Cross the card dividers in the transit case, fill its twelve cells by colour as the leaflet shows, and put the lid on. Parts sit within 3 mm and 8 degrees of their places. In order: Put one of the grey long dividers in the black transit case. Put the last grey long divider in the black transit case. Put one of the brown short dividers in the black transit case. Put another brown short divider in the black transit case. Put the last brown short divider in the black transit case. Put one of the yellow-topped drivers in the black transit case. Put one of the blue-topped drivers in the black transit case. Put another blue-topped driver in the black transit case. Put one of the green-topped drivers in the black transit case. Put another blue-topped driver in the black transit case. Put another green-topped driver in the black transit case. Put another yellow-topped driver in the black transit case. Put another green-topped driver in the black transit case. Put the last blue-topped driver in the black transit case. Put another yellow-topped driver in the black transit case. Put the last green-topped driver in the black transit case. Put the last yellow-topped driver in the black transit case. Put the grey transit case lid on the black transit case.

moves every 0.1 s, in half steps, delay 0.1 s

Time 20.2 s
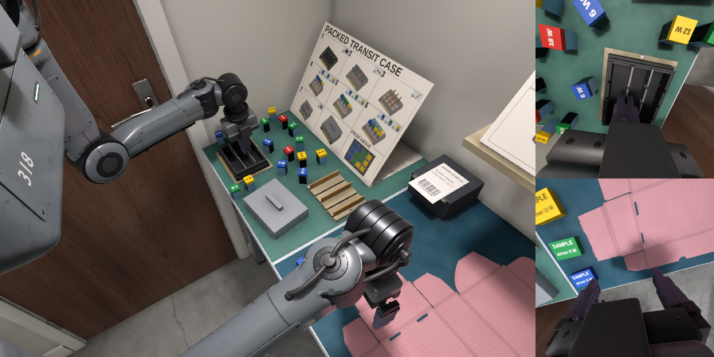C549 R525657309500600500538500408094e450613260 L461680434500600500412500452002e398613371

L500510500
L500510500
L500510500
L500508500
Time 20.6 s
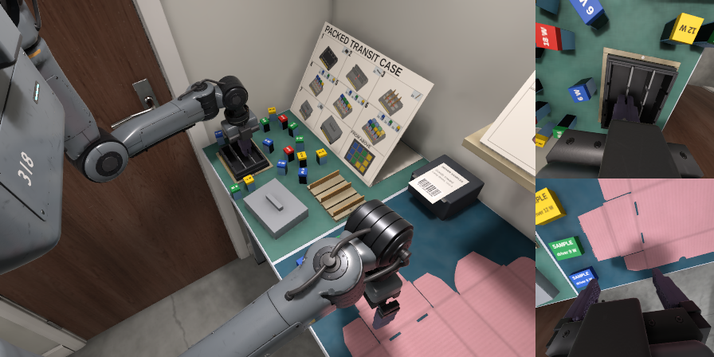C549 R525657309500600500538500408094e450613260 L461682434500600500412500452002e398613372

hold
hold
hold
hold
L500500500500500500512
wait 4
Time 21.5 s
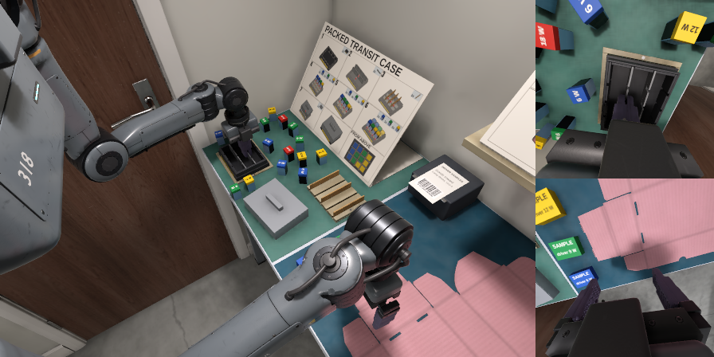C549 R525657309500600500538500408094e450613260 L461682434500600500412500452002e398613372

hold
L500498500
L500482500
L506466497500496500500
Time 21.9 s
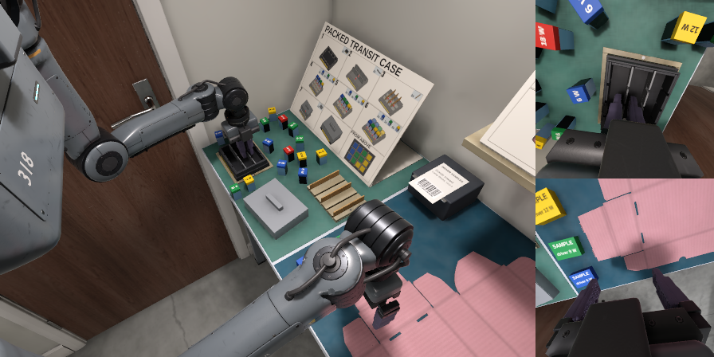C549 R525657309500600500538500408094e450613260 L461682434500600500412500452014e398613372

L521458488500482500500
L540458478500468500500
L563474464500452500500
L580492456500438500500
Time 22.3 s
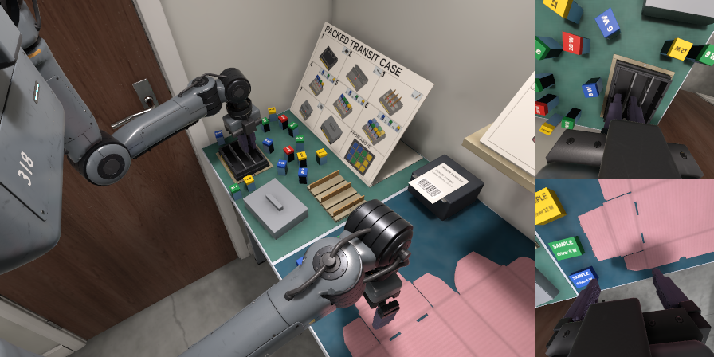C549 R525657309500600500538500408094e450613260 L466674431500600500419500441014e401613370

L585500453500432500500
L585500450500430500500
L585500450500430500500
L585500450499432499500
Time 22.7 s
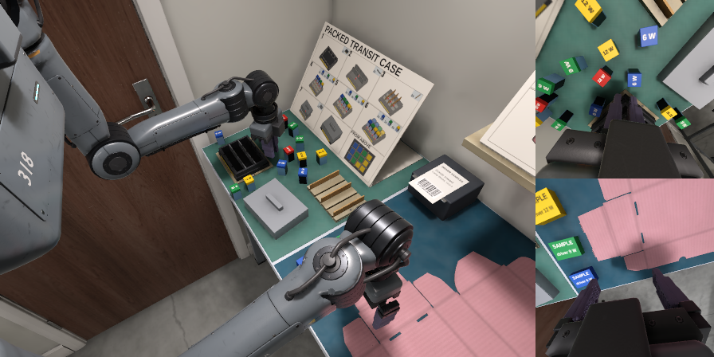C549 R525657309500600500538500408094e450613260 L484673421500600500458500409014e406613374

L587500452499432499500
L587500449500430500500
L585498450500432500500
L581500454500436500500e579476490
